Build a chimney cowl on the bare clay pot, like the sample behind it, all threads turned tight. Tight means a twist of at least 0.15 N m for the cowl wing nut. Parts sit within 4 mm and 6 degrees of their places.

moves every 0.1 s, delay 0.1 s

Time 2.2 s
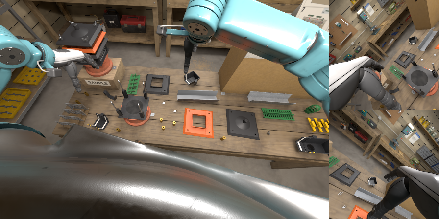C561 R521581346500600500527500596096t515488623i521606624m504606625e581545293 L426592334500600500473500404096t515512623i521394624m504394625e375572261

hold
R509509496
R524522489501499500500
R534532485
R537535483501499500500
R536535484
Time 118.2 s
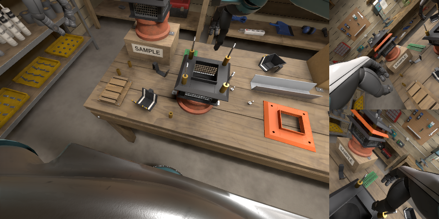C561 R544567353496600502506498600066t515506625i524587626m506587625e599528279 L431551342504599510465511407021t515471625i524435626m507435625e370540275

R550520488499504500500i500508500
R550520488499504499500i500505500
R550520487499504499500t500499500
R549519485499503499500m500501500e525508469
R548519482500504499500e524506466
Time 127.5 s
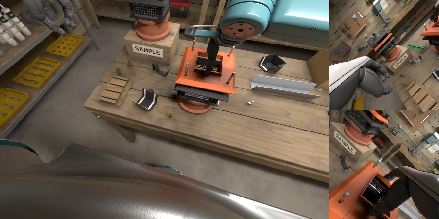C561 R536576336502600499527501596085t515499625i524600626m507598625e596528281 L431551342504599510465511407021t515471625i524435626m507435625e370540275

hold
hold
Rt500516501i500494501m499490500 L503520512499504501500t500505500i500495500m500495500
Rt499500500i500499500m500499500 L505540525497508501500t500508500i500492500m500492500
R500498500t500499500i500501500m500501500 L506550531496509501500
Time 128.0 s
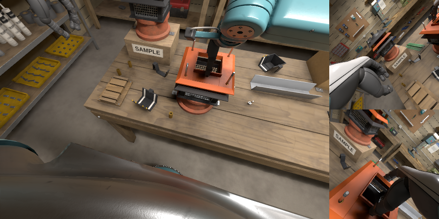C561 R537577337502600499527500596086t515498625i524600626m507598625e596528282 L432556345503600508461509408026t515474625i524433626m507433625e370539276

R500494500t500499500m500502500 L506550530497509501500
R500483500i500501500 L506549529498509502500
R501473499 L506549530498509502500e520460528
R507465496t500498500m500502500 L506550531498509501500
R517463491t500496500 L506550531498509501500
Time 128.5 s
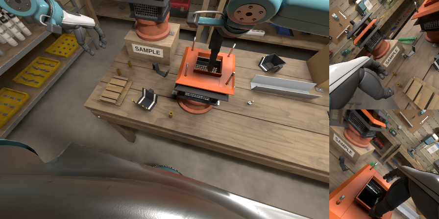C561 R537568336502600499527500596089t515497625i524602626m507600625e596525281 L435582361501600501446502416037t515479625i524427626m507428625e375521283

R531473482501499500500e527487477 L506549531498509502500
R543486474502498500500t500497500e540496466 L507547529498509502500
R549493471502498500500e543501459 L506540522499507501500
R549494470502498500500i500501500 L503530513500504500500
R548493470 L501516505
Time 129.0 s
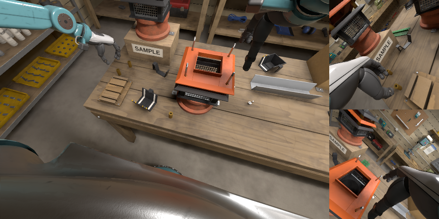C561 R557558325502600502525498597095t515491624i524602626m507602625e611520267 L438606374498600497435496424037t515479625i524427626m507428625e389522303

R549494471501499499500
R549494471502498500500
R549494471502498500500
R549494471501498500500 L500500500
R549495471501498499500
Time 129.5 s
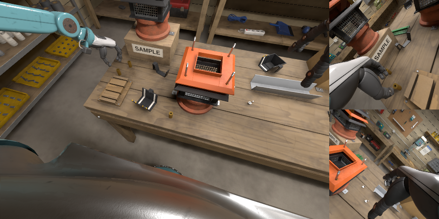C561 R583554310502600506522494597095t515492624i524601626m507602625e629526238 L438608375498600498434497425037t515479625i524427626m507428625e390525305

R549494471502499499500
R549494471502499500500
R549494471501498500500
R546494473501498500500
R529496483
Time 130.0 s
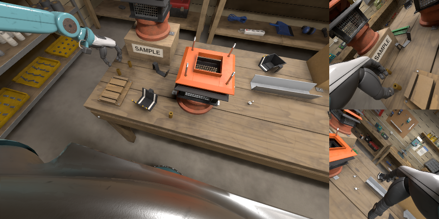C561 R609551295502600510518490598095t515492624i524601626m507602625e632533207 L438608375498600498434497425037t515479625i524427626m507428625e390525305

R511499493
hold
hold
L500515500t500495500i500504500m500503500
L500529501t500493500i500506500m500505500
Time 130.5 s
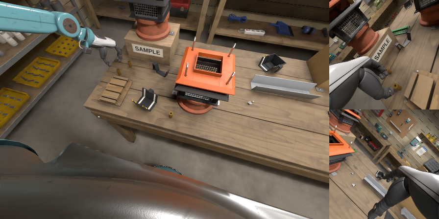C561 R614550291502599510518490598095t515492624i524601626m507602625e630534200 L438609375498600498434497425037t515479625i524427626m507428625e390525305

L499532501i500506500m500505500
L499525501t500495500i500506500m500505500e509509509
L500518500t500495500i500506500m500505500e508505507
L500512500500500501500t500495500i500506500m500505500e505504504
L500506500t500496500i500507500m500505500
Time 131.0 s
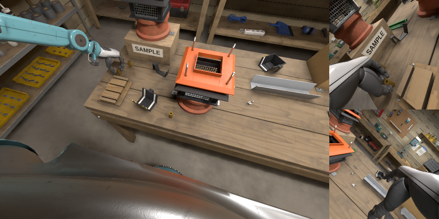C561 R614551292502599510518490598095t515492624i524601626m507602625e630534200 L438622375498600497434497425020t515470625i524437626m507435625e394531309

Lt500495500i500507500m500505500
Lt500497500i500507500m500505500
Lt500500499i500501499m500505500
Lm500506500
Lm500503500
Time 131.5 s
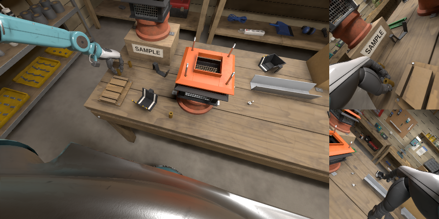C561 R614551292502599510518490598095t515492624i524601626m507602625e630534200 L438623375497600497434496425013t515469625i524442626m507442626e395532309

Lt501492499i499506499m500501499
Lt501488498i499509499
Lm500501498
Lt501492498i498507498
Lt502492498i498508497
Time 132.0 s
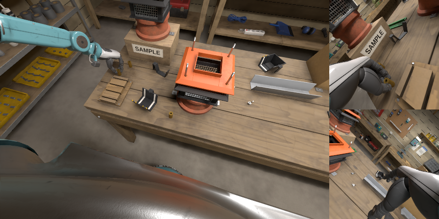C561 R614551292502599510518490598095t515492624i524601626m507602625e630534200 L438623375497600497434496425009t514467625i525442627m507444625e395532309

hold
Lt502491498
hold
hold
L499501500
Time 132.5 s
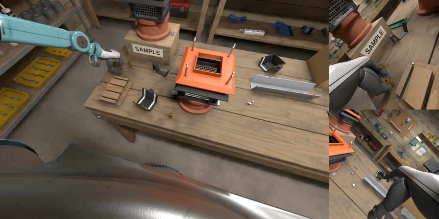C561 R614551292502599510518490598095t515492624i524601626m507602625e630534200 L438623375497600497434496425009t514467625i525443626m507444624e395532309

hold
hold
hold
L502483500
L506465499
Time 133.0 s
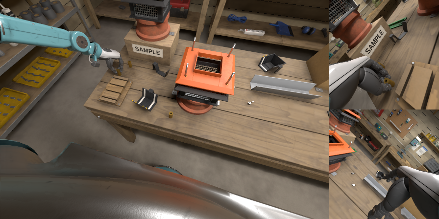C561 R614551292502599510518490598095t515492624i524601626m507602625e630534200 L437623375497600497434496425009t514467625i525443626m507444624e394532309

L518456498t504491497i497508497
L529459494500501500500t504490497
L536460494500502500500t504489497i497509497
L537461494t504488497i498510497m499502500
R500500500 L537461493500501500500
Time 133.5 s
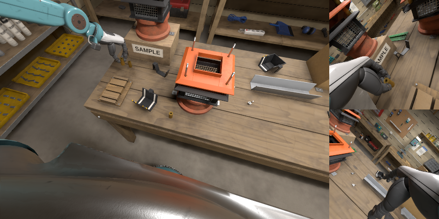C561 R614551292502599510518490598095t515492624i524601626m507602625e630534200 L450602373498600498433497426009t514467624i524442626m507444624e397517308

L537462493500501500500
L537462493499502500500i497511496
L537462493e512485499
L537462493500502499500e507493500
L537461494e506498502
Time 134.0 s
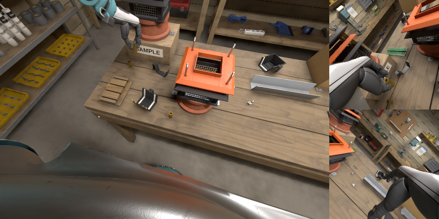C561 R614551292502599510518490598095t515492624i524601626m507602625e630534200 L470581369497600497431496427008t514466624i525442627m506445625e406503308

L536461494500501500500e508501505
L536462494500501500500e513499506
L537462493e517496506
L537462493500502500500e521497508
L537461493e523495507
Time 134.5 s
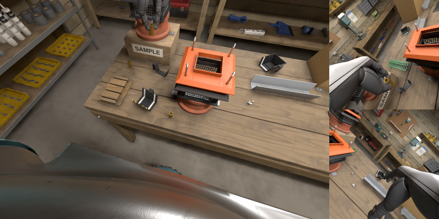C561 R614551292502599510518490598095t515492624i524601626m507602625e630534200 L489560366497600498430497429008t514466624i525442627m506445625e412501310

L534465494e524495506
L521478496
L508493498m501500500
L500499500500501499500
hold
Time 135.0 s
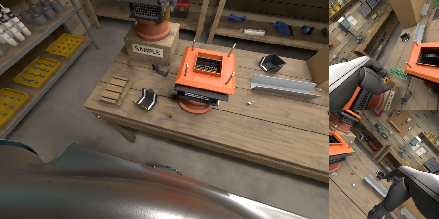C561 R614551292502599510518490598095t515492624i524601626m507602625e630534200 L501549364497600498429496430008t514466624i525442627m506445625e421499312

L500500500
hold
hold
B500496500
B500483500
B500468500
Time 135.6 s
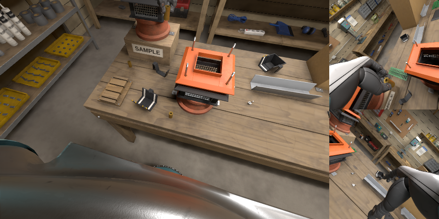C561 R614550292502599510518490598095t515492624i524601626m507602625e631534200 L501549364498600497428497430008t514466624i525442627m507445625e421500312

B500456500
B500453499
B500459499
B500472500
B500488500
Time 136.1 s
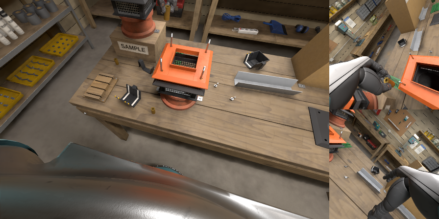C561 R614551292502599510518490598095t515492624i524601626m507602625e630534200 L500549364498600498428497430008t514466624i525442627m507445625e420500312

hold
hold
Li497512496m500499501
hold
hold
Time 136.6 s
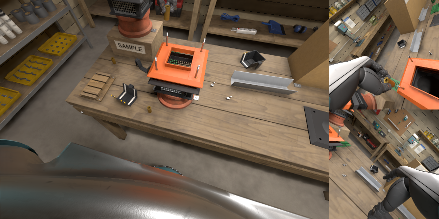C561 R614551292502599510518490598095t515492624i524601626m507602625e631534200 L500549364498600498429497430008t514466624i525442627m507445625e421500312

hold
L501511500
L502522499
L500522500
L499513500
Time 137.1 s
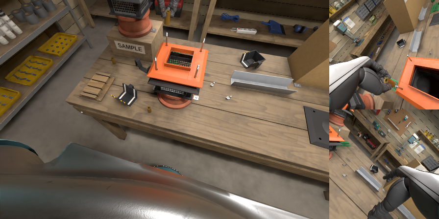C561 R614551292502599510518490598095t515492624i524601626m507602625e630534200 L501553364498600497428497430008t514466624i525442627m507444626e421501313

L500506500
hold
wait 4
L500499500
L499499500
hold
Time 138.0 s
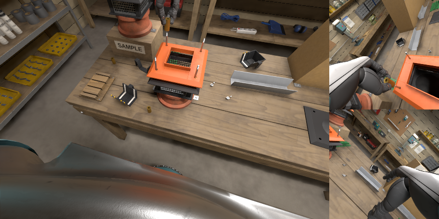C561 R614551292502599510518490598095t515492624i524601626m507602625e630534200 L501557364498600497429497430008t514466624i525442627m507444626e421502313

hold
hold
L499502501503499496500
L498504501505499493500
L498504501503500494500
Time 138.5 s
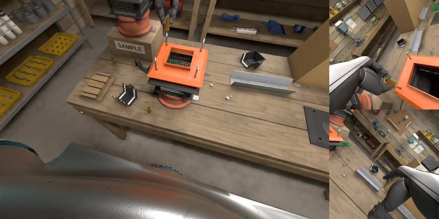C561 R614551292502599510518490598095t515492624i524601626m507602625e630534200 L500557364501600500429501430008t514466624i525442627m507444626e419502313

L499504500
L500507500
L500509500t504490497m500501499
L500515500
L500522500
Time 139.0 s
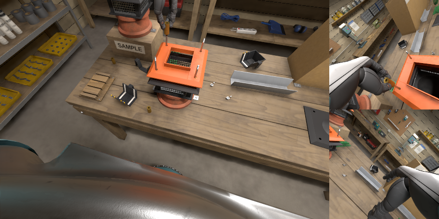C561 R614551292502599510518490598095t515492624i524601626m507602625e630534200 L500561364505600502429505430008t515466624i525442627m507444625e417504313

L500523500
L500521499
L500515499
L500510500
hold
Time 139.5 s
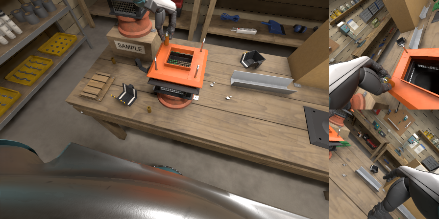C561 R614551292502599510518490598095t515492624i524601626m507602625e630534200 L500571364505600502429505430008t515466624i525442627m507445625e417507315

hold
Lm500499500
L500500500
Lt503492498i497509497
Lt501497499i499503499m500501500
L500499500t500501500i500499500m500501500
